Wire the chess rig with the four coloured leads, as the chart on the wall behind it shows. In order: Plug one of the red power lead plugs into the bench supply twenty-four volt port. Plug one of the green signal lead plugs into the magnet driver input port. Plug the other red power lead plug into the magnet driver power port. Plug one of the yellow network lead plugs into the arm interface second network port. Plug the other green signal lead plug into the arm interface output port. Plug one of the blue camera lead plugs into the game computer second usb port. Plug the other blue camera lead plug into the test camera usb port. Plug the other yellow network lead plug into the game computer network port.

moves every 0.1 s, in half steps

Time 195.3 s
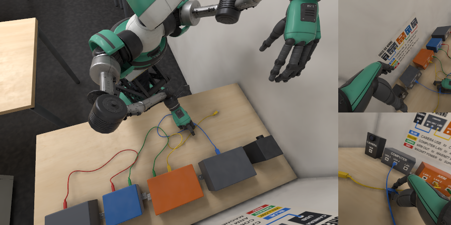C563 R540690326539591490543472414019t518552621i522571627m504602625r491533568l480534562e462608300 L575573329498600492505508600096t515512623i521394624m504394625r487393622l472396602e568587412

hold
hold
hold
Rt500502497m500493500
Rt499503496m500482500
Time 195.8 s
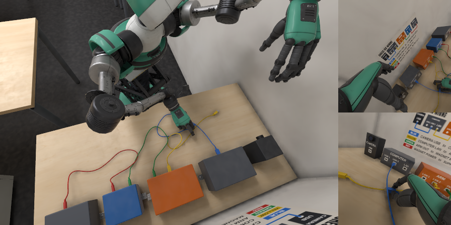C563 R539690325539591490543472414017t519554619i523572627m504600625r491533568l480534562e460607300 L575573329498600492505508600096t515512623i521394624m504394625r487393622l472396602e568587412

Rt499504494m499483501
Rt501508493m499485501
Rt503512492m500487500
Rt506517491m500486499
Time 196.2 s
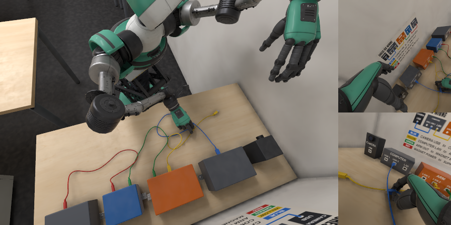C563 R539690325539591490543472414007t516553616i522569627m504580626r491533568l480534562e460607300 L575573329498600492505508600096t515512623i521394624m504394625r487393622l472396602e568587412

Rt508521490m500489499
Rt509520491m500492499
hold
hold
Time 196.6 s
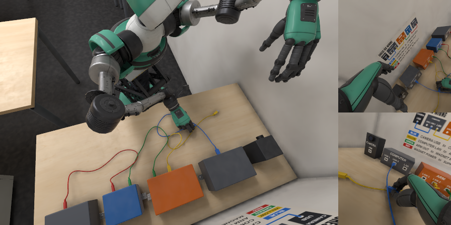C563 R539690325539591490543472414000t522558617i523575627m504571626r491533568l480534562e460607300 L575573329498600492505508600096t515512623i521394624m504394625r487393622l472396602e568587412

hold
hold
R496498500498510504500
R492498498498520508500
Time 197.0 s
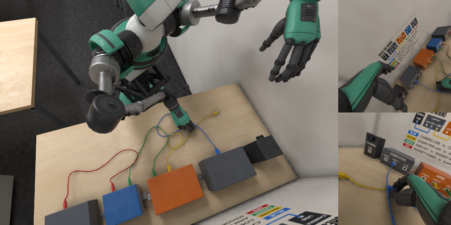C563 R539689325538592489541473413000t523558617i522575627m504570626r491533568l480534562e461607300 L575573329498600492505508600096t515512623i521394624m504394625r487393622l472396602e568587412

R490498498496532512500
R490496496496538514500
R490496498498544514500
R492496498498544512500
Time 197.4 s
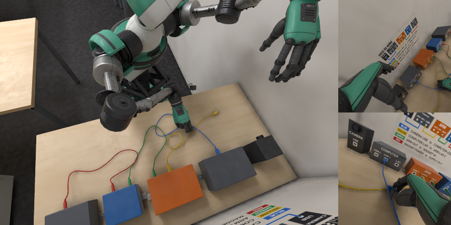C563 R537689324526594479521473406000t523558617i522575627m504570626r491533568l480534562e470609302 L575573329498600492505508600096t515512623i521394624m504394625r487393622l472396602e568587412

R492498500500544512500
R494498498500540510500
R496498498500532506500
R496498500500524504500e526496514
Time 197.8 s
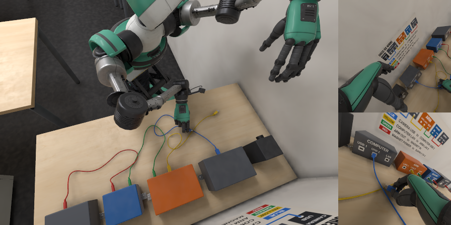C563 R535689323513595474496474404000t523558617i522575627m504570626r491533568l480534562e478612305 L575573329498600492505508600096t515512623i521394624m504394625r487393622l472396602e568587412

R496498500500514504500
hold
hold
hold
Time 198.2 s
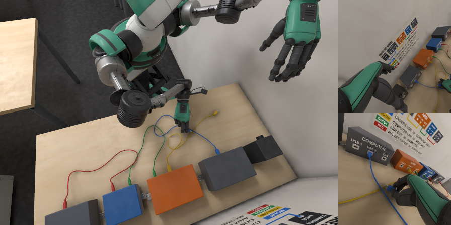C563 R534689323510596473491474404000t523558617i522575627m504570626r491533568l480534562e480611307 L575573329498600492505508600096t515512623i521394624m504394625r487393622l472396602e568587412

R502472500e502466508
R506444500502504498500e494444508
R528426500514514496500e490438510
R552428499530526493500e492454510
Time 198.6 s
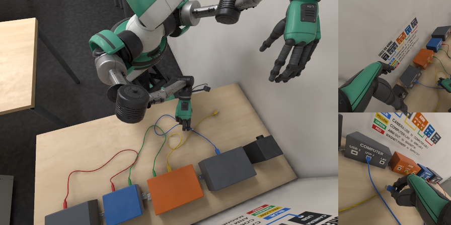C563 R536680323510596476487477404000t523558617i522575627m504570626r491533568l480534562e479603308 L575573329498600492505508600096t515512623i521394624m504394625r487393622l472396602e568587412

R574442497542534489500e500476508
R580460497546538487500
R582472497546540483500
R582478499544540479500
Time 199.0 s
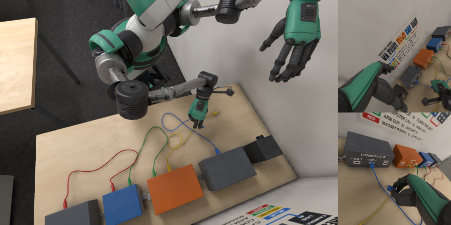C563 R552671324516599502461508408000t523558617i522575627m504570626r491533568l480534562e481601309 L575573329498600492505508600096t515512623i521394624m504394625r487393622l472396602e568587412

R580484499540540473500
R578490499538540471500
R578496501537540467500
R578500501535540465500
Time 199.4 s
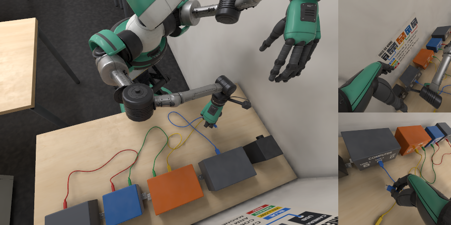C563 R567669325535592519444537426000t523558617i522575627m504570626r491533568l480534562e485607310 L575573329498600492505508600096t515512623i521394624m504394625r487393622l472396602e568587412

R578506503531540461500
R576512503527540458500
R576518505523540456500
R578524507519540454500
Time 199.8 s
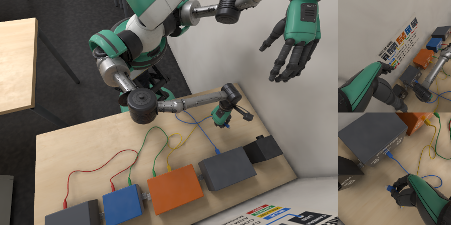C563 R586670325567571522441568457000t523558617i522575627m504570626r491533568l480534562e487614310 L575573329498600492505508600096t515512623i521394624m504394625r487393622l472396602e568587412

R578530509515540452500
R578534509511540450500
R574538507509538452500
R568538505505534458500
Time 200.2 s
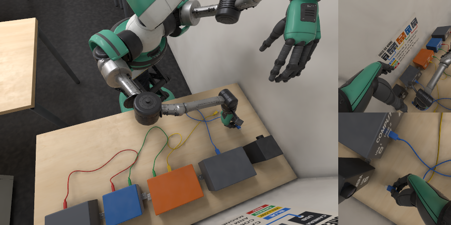C563 R603675326590544505458588478000t523558617i522575627m504570626r491533568l480534562e491622313 L575573329498600492505508600096t515512623i521394624m504394625r487393622l472396602e568587412

R552528487503524470500
R536514473500512482500
R516504472
R504502488
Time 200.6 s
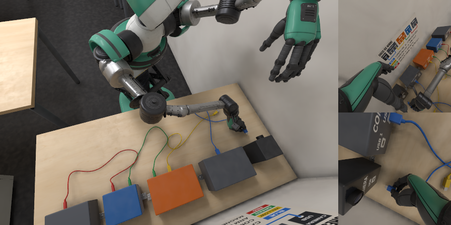C563 R612679322595531495469594484000t523558617i522575627m504570626r491533568l480534562e494626315 L575573329498600492505508600096t515512623i521394624m504394625r487393622l472396602e568587412

hold
hold
hold
hold
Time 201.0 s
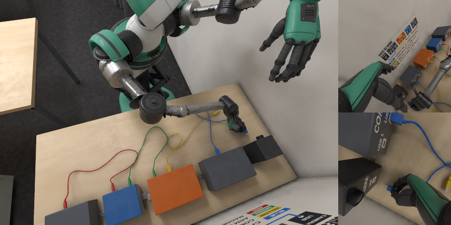C563 R612679321595531495469594484000t523558617i522575627m504570626r491533568l480534562e494626315 L575573329498600492505508600096t515512623i521394624m504394625r487393622l472396602e568587412

R504500484498502502500
R511500468496502504500
R513500462496502506500
R511502468496502506500
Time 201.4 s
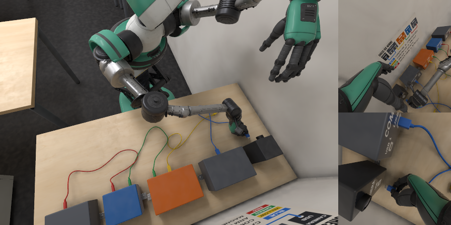C563 R613679316594533494466592482000t523558617i522575627m504570626r491533568l480534562e496627317 L575573329498600492505508600096t515512623i521394624m504394625r487393622l472396602e568587412

R508500474
R506500482
hold
R500500496
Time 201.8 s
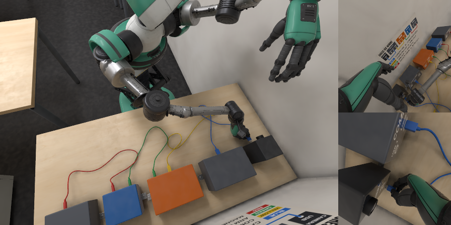C563 R615680312594534493465592481000t523558617i522575627m504570626r491533568l480534562e497627318 L575573329498600492505508600096t515512623i521394624m504394625r487393622l472396602e568587412

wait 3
R500498498
R500498496498500500500
R502498494
R502500492
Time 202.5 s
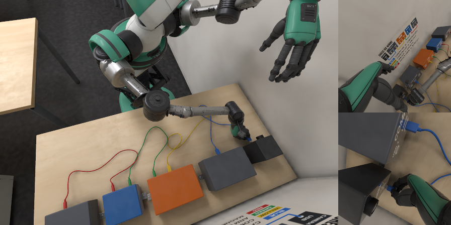C563 R615680311594534493465592480000t523558617i522575627m504570626r491533568l480534562e497627319 L575573329498600492505508600096t515512623i521394624m504394625r487393622l472396602e568587412

R502500492502500500500
R502498492504500502500
R502498492504500502500
R502498492504500502500
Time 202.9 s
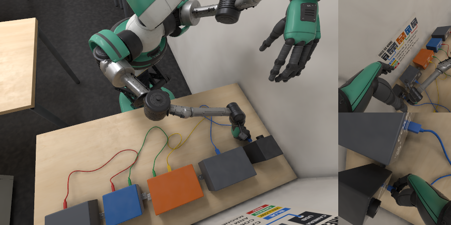C563 R616680310593535493464592482000t523558617i522576627m504569625r491533568l480534562e498627319 L575573329498600492505508600096t515512623i521394624m504394625r487393622l472396602e568587412

hold
hold
hold
R498500492504500492500
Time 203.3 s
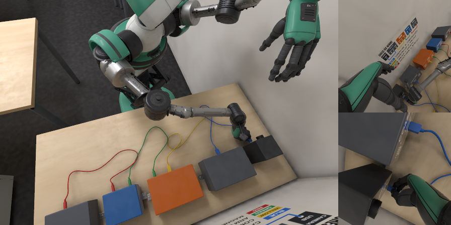C563 R616680310593536494464592484000t523558617i522576627m504570625r491533568l480534562e498628320 L575573329498600492505508600096t515512623i521394624m504394625r487393622l472396602e568587412

R496502490506500490500
R500502488502500504500
R506498492498500520500
R508496494502500510500
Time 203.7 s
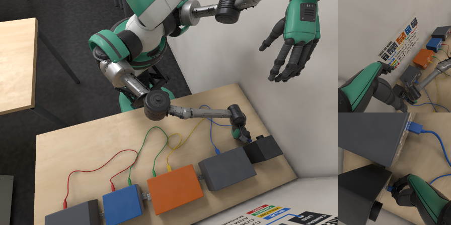C563 R616680309592538495461591485000t522559617i522576627m503570626r491533568l480534562e499628321 L575573329499600492505508600096t515512623i521394624m504394625r487393622l472396602e568587412

R502498492506500492500
R498500488506500490500
R498498490502500500500
R502498492498500504500
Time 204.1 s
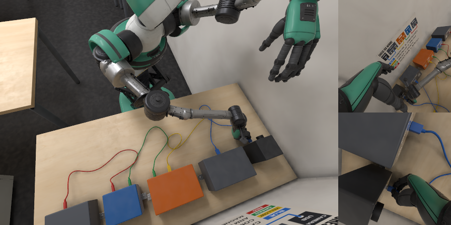C563 R615679309593537496463592489000t522559617i522576627m503570626r491533568l480534562e498628320 L575573329499600492505508600096t515512623i521394624m504394625r487393622l472396602e568587412

hold
hold
R500500492
hold
